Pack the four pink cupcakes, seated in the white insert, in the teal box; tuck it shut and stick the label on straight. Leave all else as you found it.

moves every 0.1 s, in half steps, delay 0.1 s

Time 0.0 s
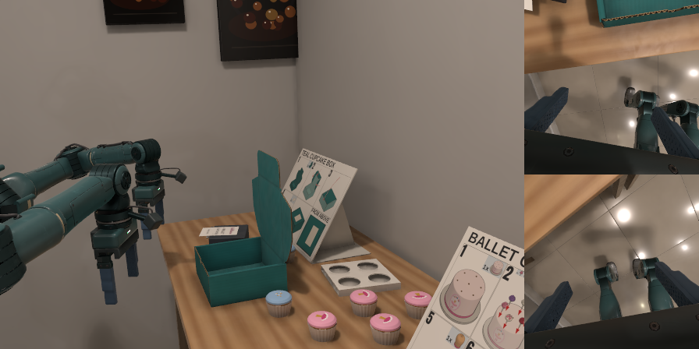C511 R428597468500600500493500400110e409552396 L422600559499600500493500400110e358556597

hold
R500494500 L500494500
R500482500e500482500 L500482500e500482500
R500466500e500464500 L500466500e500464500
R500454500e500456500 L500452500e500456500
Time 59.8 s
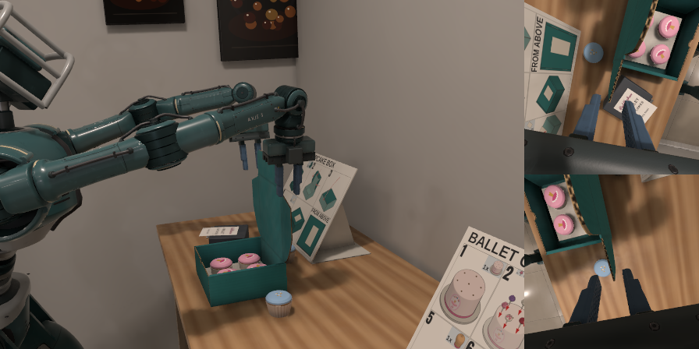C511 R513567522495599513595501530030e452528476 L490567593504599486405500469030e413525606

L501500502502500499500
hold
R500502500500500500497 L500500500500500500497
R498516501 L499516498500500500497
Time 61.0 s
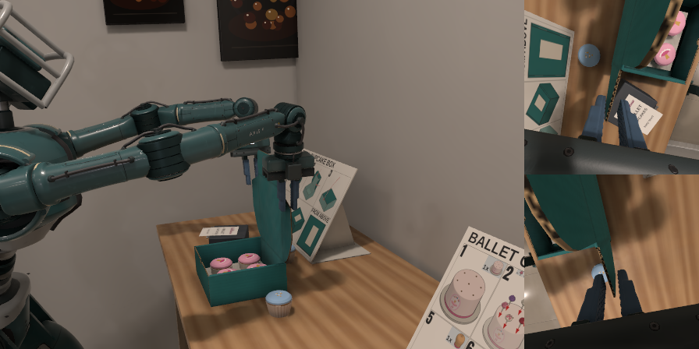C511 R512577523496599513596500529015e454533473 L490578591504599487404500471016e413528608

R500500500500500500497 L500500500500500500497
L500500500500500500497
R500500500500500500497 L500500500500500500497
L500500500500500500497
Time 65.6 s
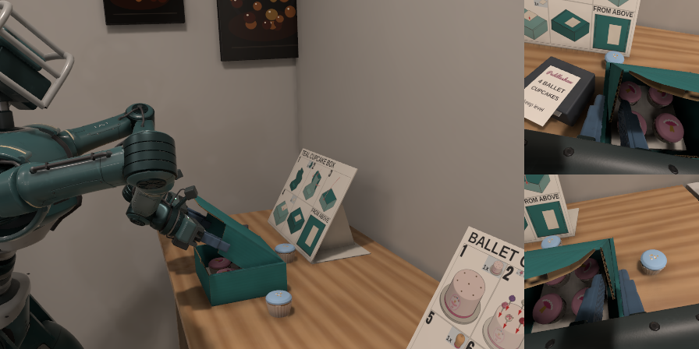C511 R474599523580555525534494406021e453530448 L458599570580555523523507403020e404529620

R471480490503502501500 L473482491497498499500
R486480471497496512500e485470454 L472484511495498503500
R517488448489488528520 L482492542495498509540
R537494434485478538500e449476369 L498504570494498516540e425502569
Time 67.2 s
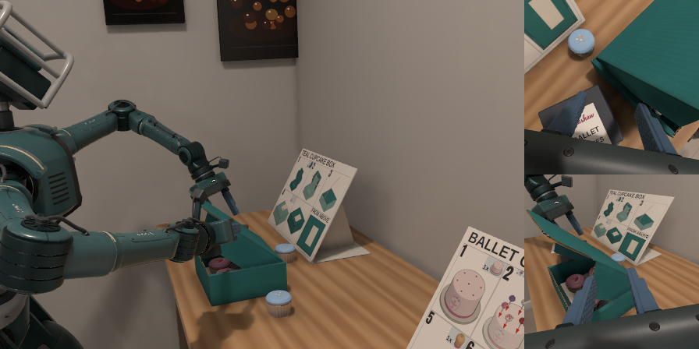C511 R477584513529520594593473477041e424552399 L471602585541588476433512426064e387526635

R486480509526452466500 L526508499509552518500e548540475
R482474509531442458500 L529506500509554520500
R481476507532438456500 L527506496509548518500
R481480502529440459500 L519504498506536513500
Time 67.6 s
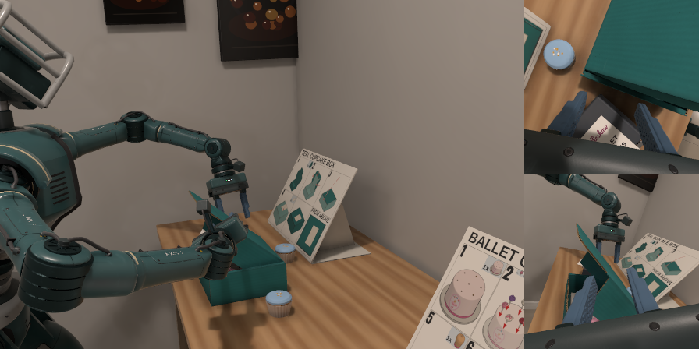C511 R474579514492496600585447505041e428561404 L477603584517594470409503459064e397535629

R483482501524452466500 L509502500504522505500
R487488502517466476500 L503500501503508501500
R491494500509480487500
hold
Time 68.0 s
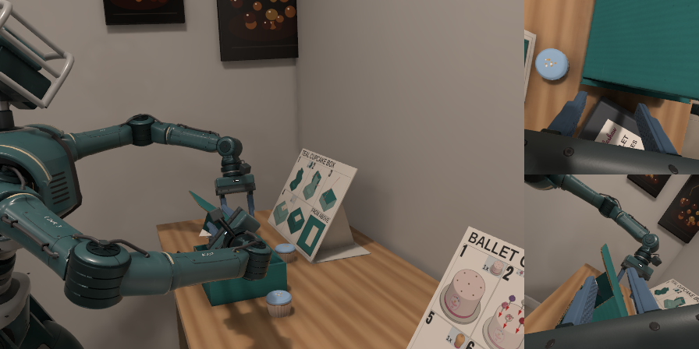C511 R471576514459486590566428519041e438567416 L478604584509595470404500472064e404538624

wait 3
L501500502
hold
L501502502
hold
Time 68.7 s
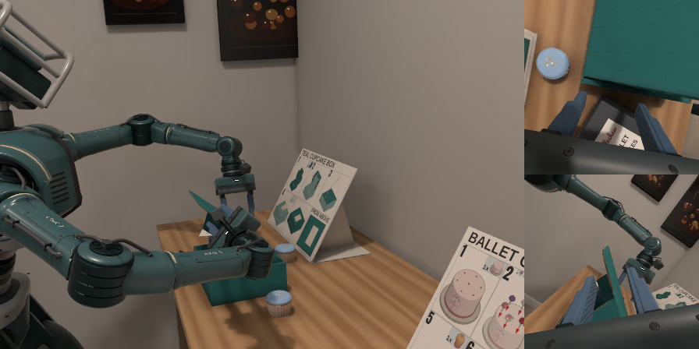C511 R471575514458486589565427520041e439567417 L478603584509595471404500471064e404537624

hold
R499500503502500499497
R489500514501500497497
R476502529500498496497e504498505
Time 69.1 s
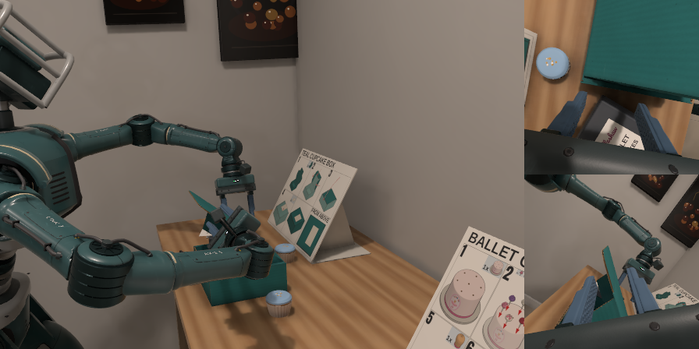C511 R471575514458486589565427519038e439567417 L479604584509595471404500471064e404538624

R472502538502498495500e506498508
R473498542501500497497
R477496540
R482496533500500500497 L500500500
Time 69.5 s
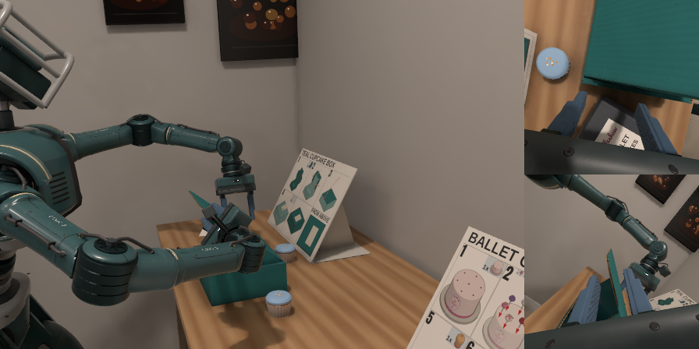C511 R466575522456487589563425519032e440567419 L479604584509595471404500471064e404538624

R491498518
R496500506500500500497
hold
R500500500500500500497
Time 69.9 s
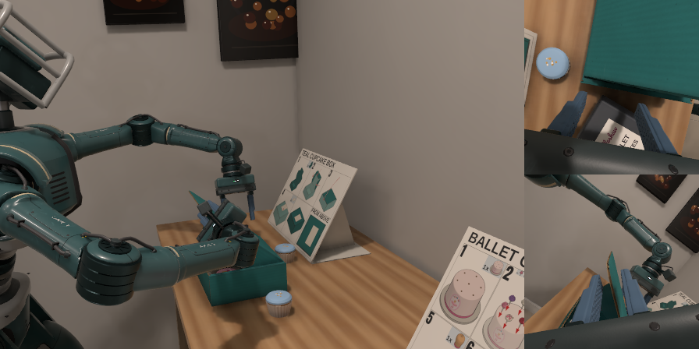C511 R463575526456487589563425519026e441568420 L479604584509595471404500471064e404538624

hold
R500500500500500500497
hold
R500500500500500500497
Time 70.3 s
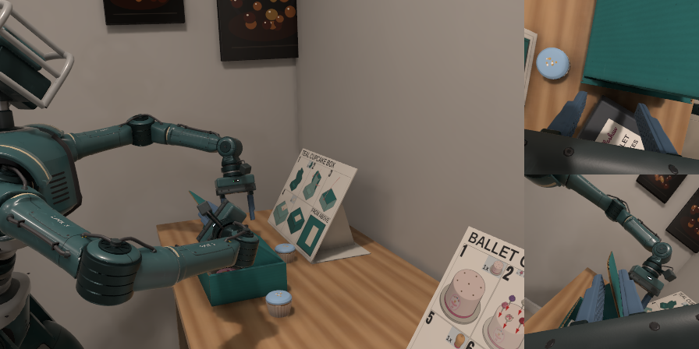C511 R463575526456487589563425519020e441568420 L479604584509595471404500471064e404538624

hold
R500500500500500500497
hold
R500500500500500500497
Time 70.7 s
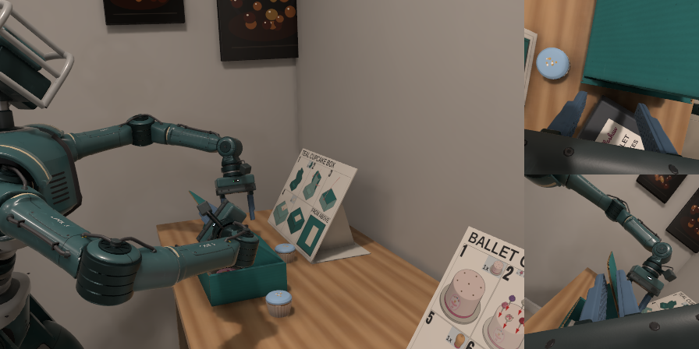C511 R463575527456487589563425519014e441568420 L479604584509595471404500471064e404538624

hold
R500500500500500500497
hold
R500500500500500500497
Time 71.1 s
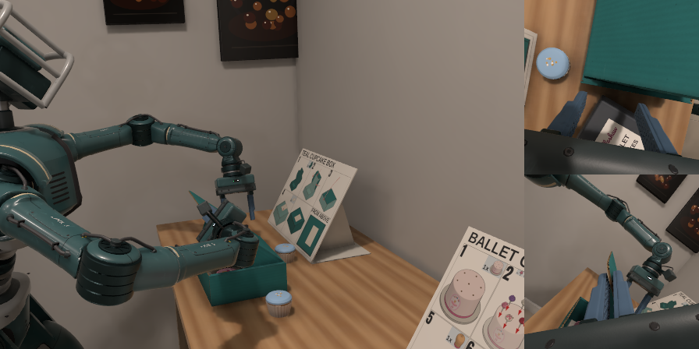C511 R463575527456487589563425519006e441568420 L479604584509595471404500471064e404538624

hold
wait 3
R500500500500500500506
R500500500501500497500
R499504498504500489500
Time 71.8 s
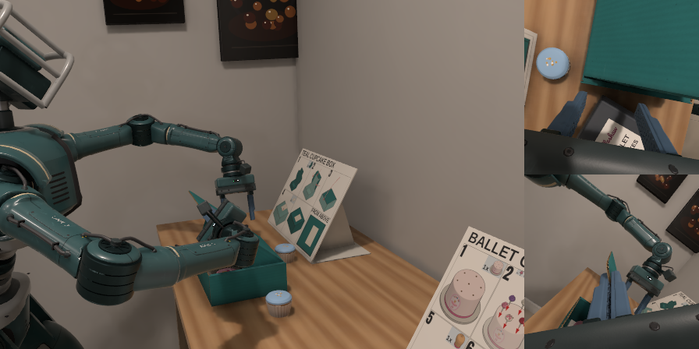C511 R463575527456487589563424519002e441568421 L479604584509595471404500471064e404538624

R496510497508500479500
R495516494512500461500
R492522493517500448500
R492530493520500435500
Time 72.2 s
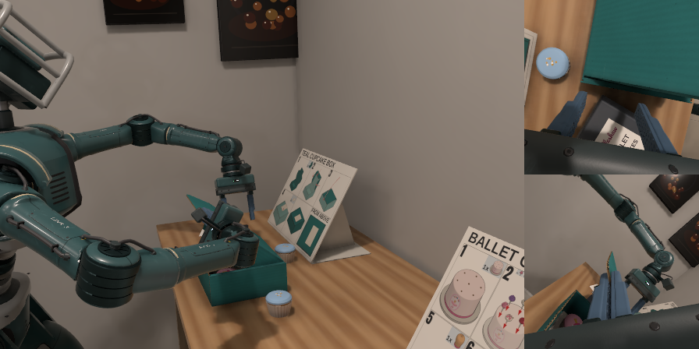C511 R462577526453490588544411514002e440569421 L478604584509595471404500471064e404538624

R496534495522500425500
R501534497524500420500
R504534500524502420500e496506497
R507534501525502422500
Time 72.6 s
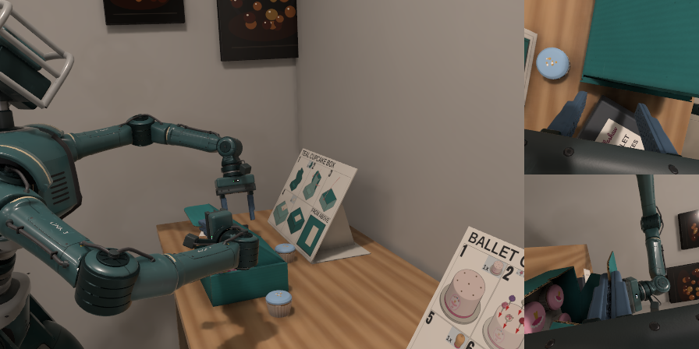C511 R461584525451502587490401496002e439572421 L479604584509595471404500471064e404538624

R512532503523500423500
R515526504519500429500
R513522505517500439500
R511516504513500454500
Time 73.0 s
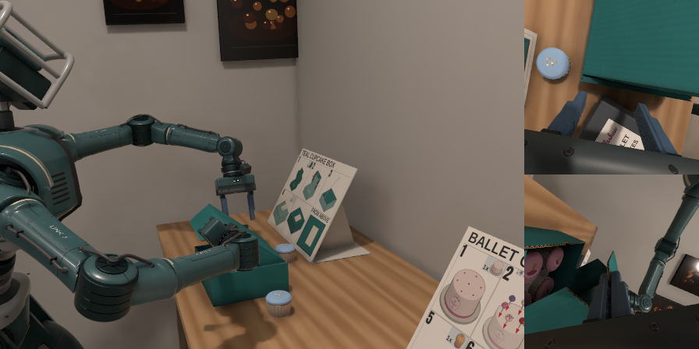C511 R464591526456512589440422481002e438574421 L479604584509595471404500471064e404538624

R507510501508500470500
R500500500500500496500
R493492499492500520500
R488484497485500543500
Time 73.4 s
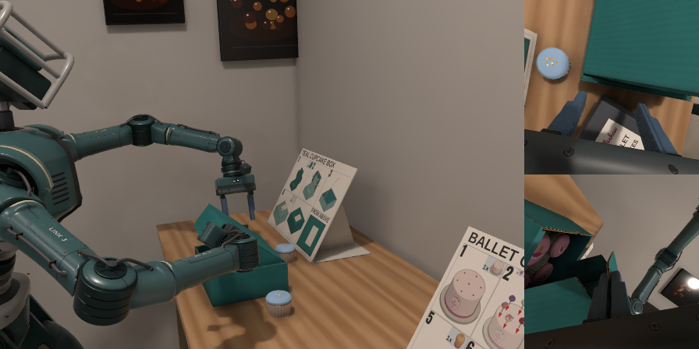C511 R464592526458514589431431478002e438576421 L479604584509595471404500471064e404538624

R485478496480500560500
R487474495476500567500e505482496
R489474496478500566500e505482496
R492478497484500550500e505484497
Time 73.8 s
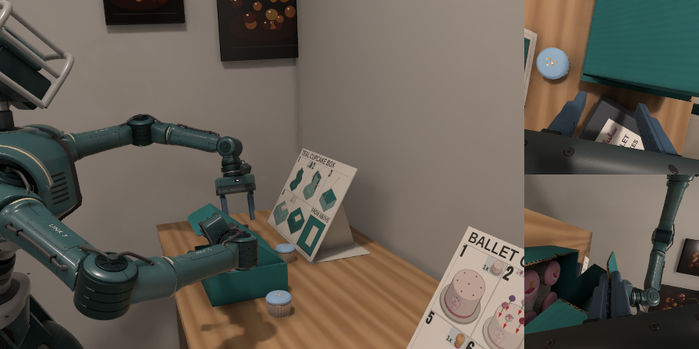C511 R462587525453507588469406490002e439573421 L479604584509595471404500471064e404538624

R495486498490500534512e504490498
R497494499493500517500e499500498
hold
R500500500500500500500
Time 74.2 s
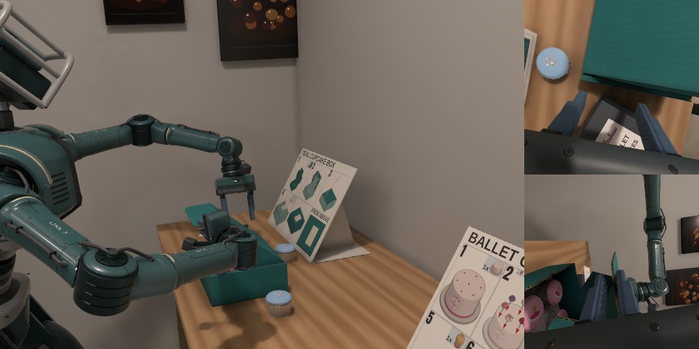C511 R461584525452502588490401497014e439572420 L479604584509595471404500471064e404538624

hold
hold
R502500499
R507500488
R515498475
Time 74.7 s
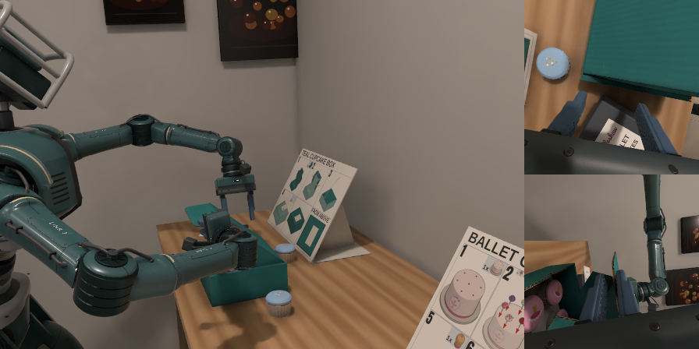C511 R461584525452502588490401497014e439572420 L479604584509595471404500471064e404538624

R517492470
R516482473499500503500
R510474484498500505500
R505472496498500505500
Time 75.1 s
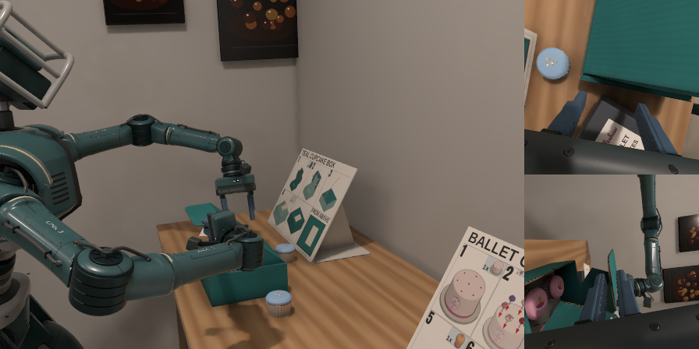C511 R464582518452502588492400498014e438570418 L479604584509595471404500471064e404538624

R503480501
hold
hold
hold
R499492503504500494500 L504522489
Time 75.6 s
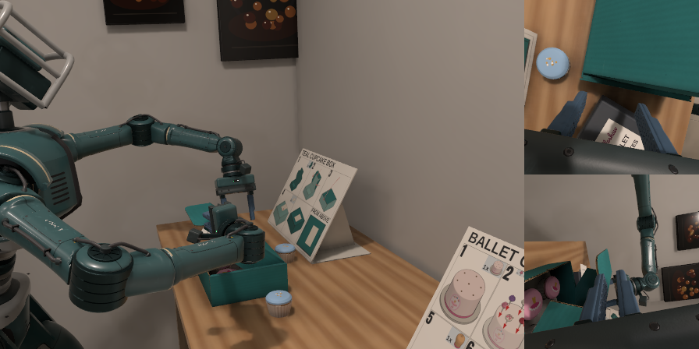C511 R465578518452502588493400498014e438569418 L479604584509595471404500471064e404538624

R500486509505500487500 L507542481500498500500
R490496525503498488500 L507546481e512518488
R481510538505498487500 L505538487e512510488
R484528527510500466500e502508508 L504532489
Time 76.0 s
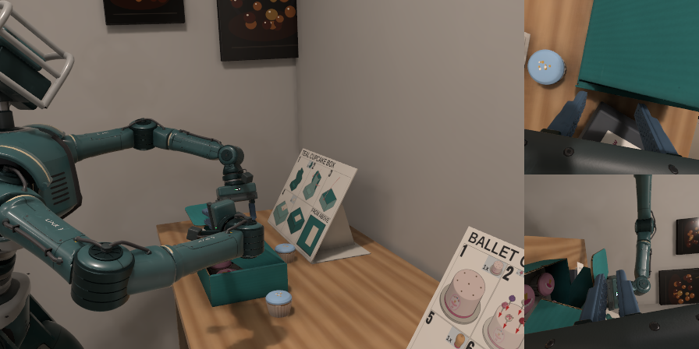C511 R464577521451503587487401496014e439569419 L480611581509595471404500471064e406541622

R493540508517500443500 L503526492
R496552497523500427500 L502514495
R497556499526500419500
R500556500526500419500
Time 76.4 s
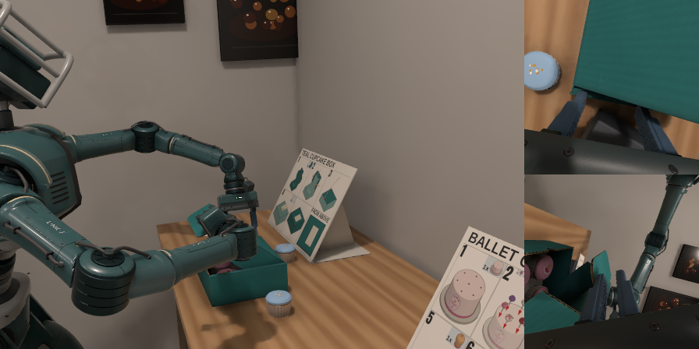C511 R461585524454511588450415484014e438572419 L480615579509595471404500470064e407543620

R503552501523500427500
R504542500516500446500
R504530500511500462500
R504516500504502480500
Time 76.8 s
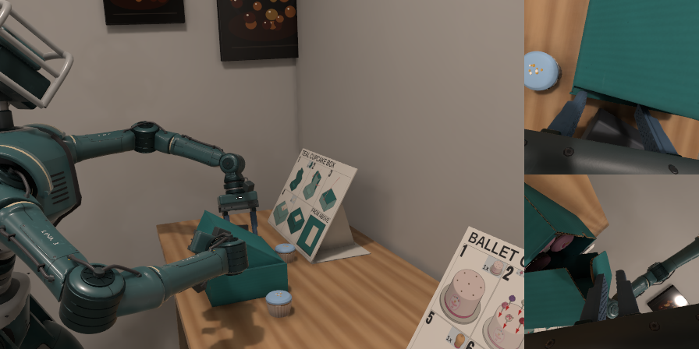C511 R461595524462518591414456473014e434577417 L480615579509595470404500470064e407543620

R503506501
hold
hold
R505510502503500492500
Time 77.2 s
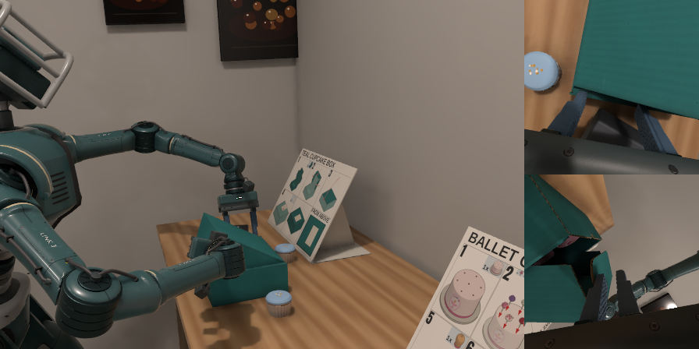C511 R461597524464519591411465472014e433578417 L480615579509595470404500470064e407543620

R508518503506500480500e498504501
R510524502508500474500e497506499
R510528502508500474500
R505534502505502482500
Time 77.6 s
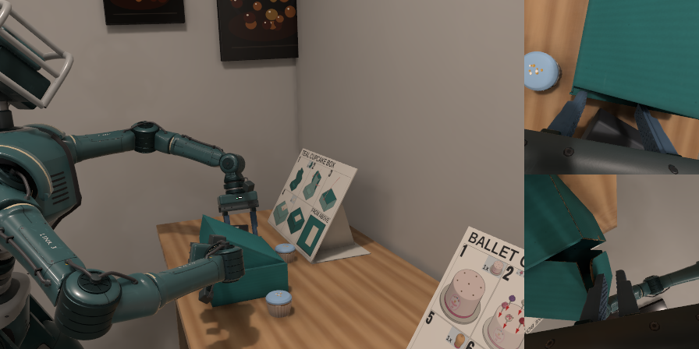C511 R462600524466520592407478471014e432579417 L480615579509595470405500470064e407543620

R500538500
R496538500
R496536500
R498522501
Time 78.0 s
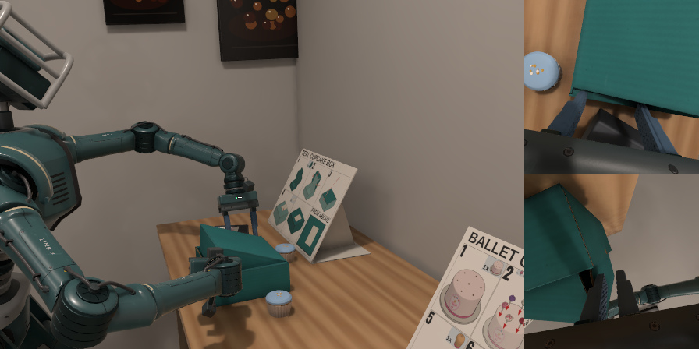C511 R461608524468520593405487471014e431583417 L480615579510595470405500470064e407543620

hold
hold
R495488498497500508500
R486472493496498511500
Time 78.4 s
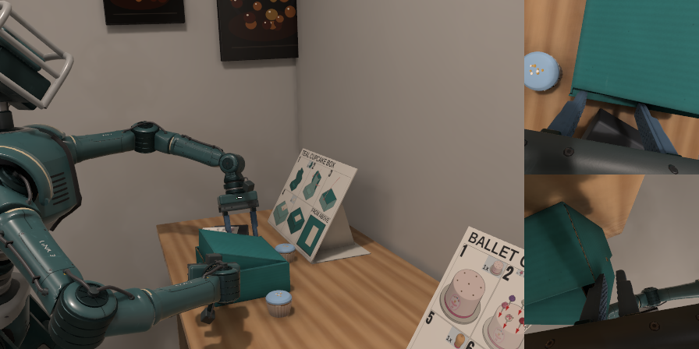C511 R461610524468520593405487471014e430584417 L480615579510595470405500470064e407543620

R491446495
R504428500499500503500 L498506501
R522430509 L495486509501498502500
R538448519 L489460519502496499466
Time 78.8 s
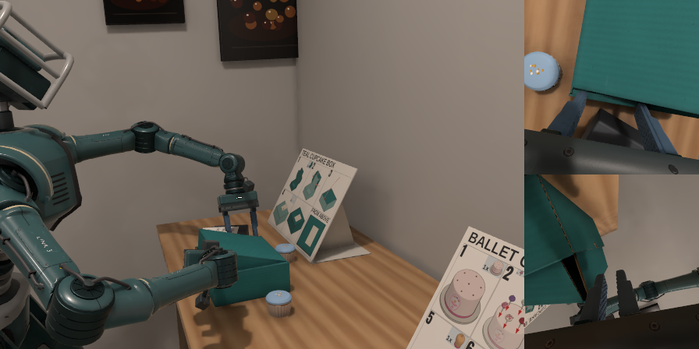C511 R459600523467521592406482470014e431579414 L480615579510595470405500470064e407543620

R551480529 L475436532507498486500
R554508530 L457432540511500472500
R531526518 L441448544516504459500e401448572
R505534506 L430466540521508452500e387462570
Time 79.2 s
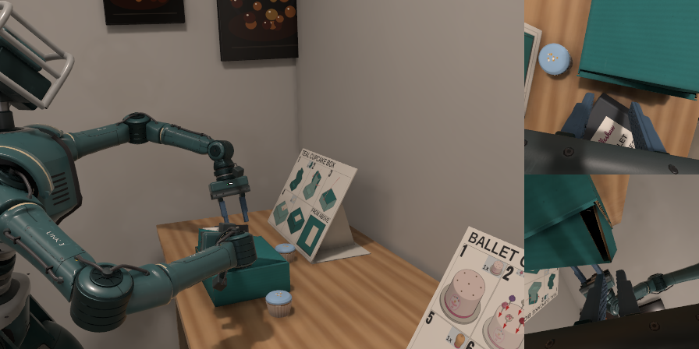C511 R469594528467521592406482470014e437579422 L475604586520595475406512469042e397535629

R492538497 L425478534524510449500e386482559
R490538498 L428492530522510449500e388502549
R490542498 L430504529521510450500e383544547
R492536497 L435510527520510453500e385578537
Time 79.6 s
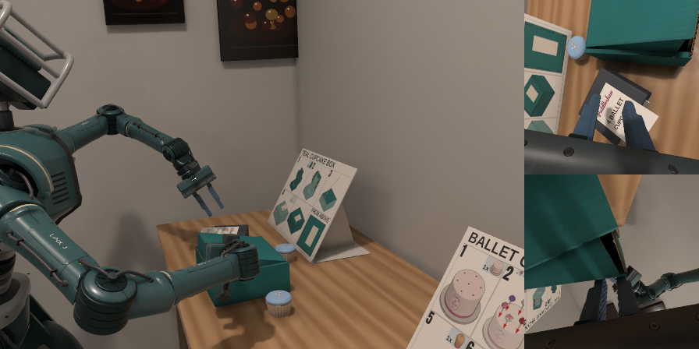C511 R469602529467520592406482470014e436582424 L459598594554583488417551480030e372530643

R495528498 L441514526519508456500e390576524
R497522499e499506503 L446518526520508457500e395564508
R497520499e499504503 L451516523519506462500e407544500
R497522499e499506503 L455514522516506468500
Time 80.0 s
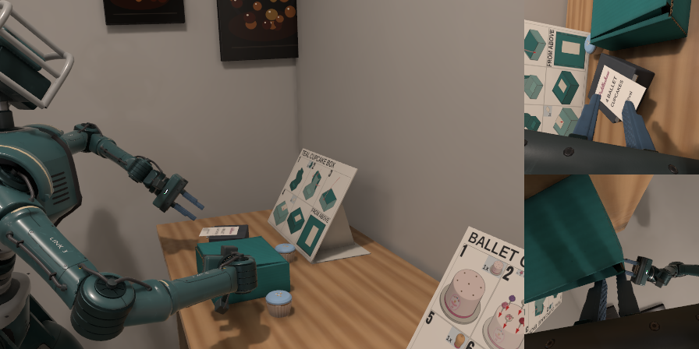C511 R468608528467520592406482470014e435584425 L446601600579561494439579493030e347546649

R497518499 L469508515511504477500
L487504504
R501492497 L498502501
R501472493
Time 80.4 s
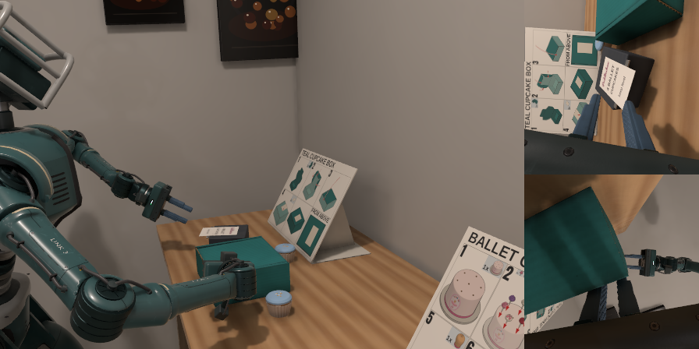C511 R468611528467520592406482470014e435585425 L439603603588547497453588502030e335549648

R516454497490504498486
R536448510473510491500
R558450523456514483500
R575456535442520477500
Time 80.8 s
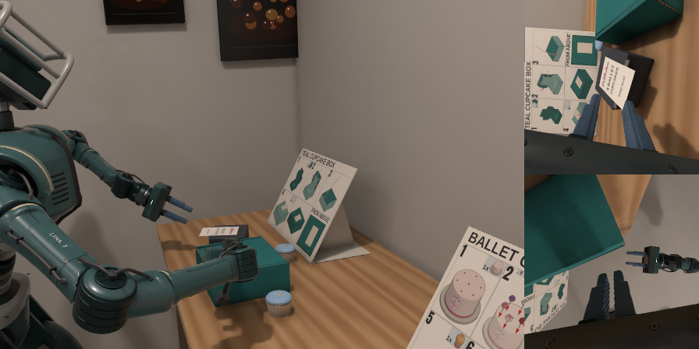C511 R471603528471530591405482475004e438578423 L439603603588547497453588502030e335549648

R581462539437524475500
R578464534440524476500
R563470525451518481500
R545476516464514486500
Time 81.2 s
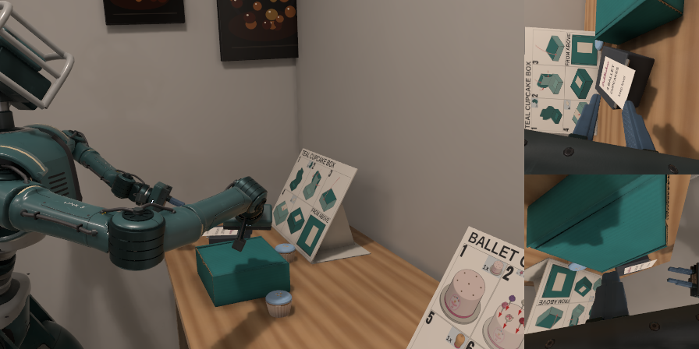C511 R488595536493570571400493497000e450557435 L439603603588547497453588502030e336549648

R526486508480510492500
R511494504491504495500
hold
hold
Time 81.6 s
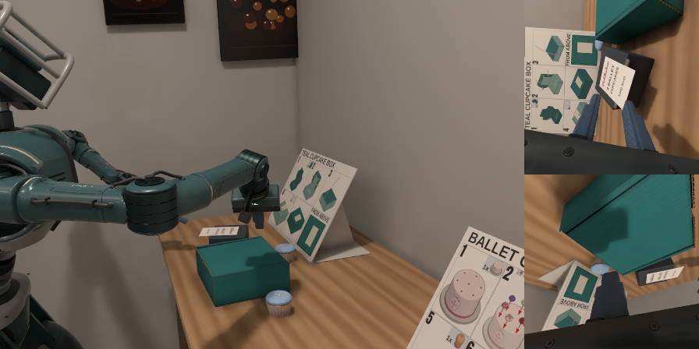C511 R494591539503582557400500504000e454549443 L439603603588547497453588502030e336549648

hold
L509522500500500491497
L519542498500500482500
L527550496500500482497
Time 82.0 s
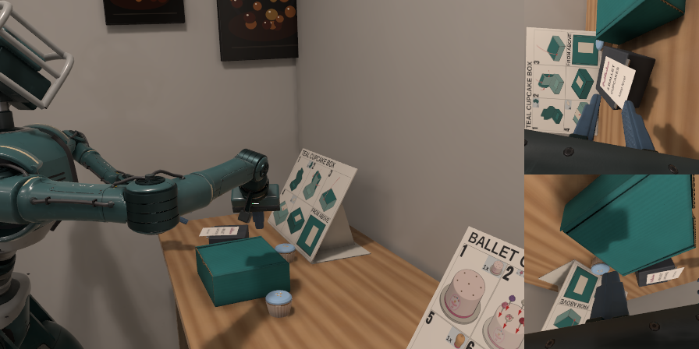C511 R494591539503582557400500504000e454549443 L440605603589545497455589502027e337550648

L533548495499498485500
L538534495497500490497
L537520498498500496500
L522508500500500500497
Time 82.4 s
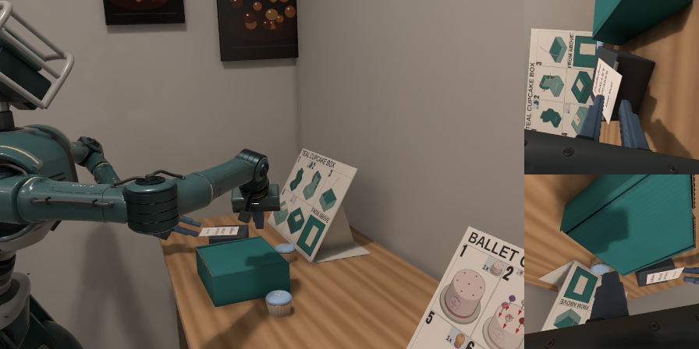C511 R494591539503582557400500504000e454549443 L447615602594534497466594501021e349556648

hold
L500500500500500500497
L500500500
L502500499500500500497
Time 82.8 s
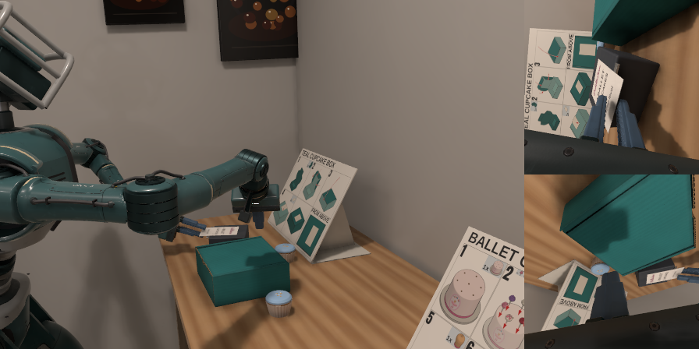C511 R494591539503582557400500504000e454549443 L450616602594534497466594501015e352557648

hold
L500500500500500500497
hold
L498500501500500500497
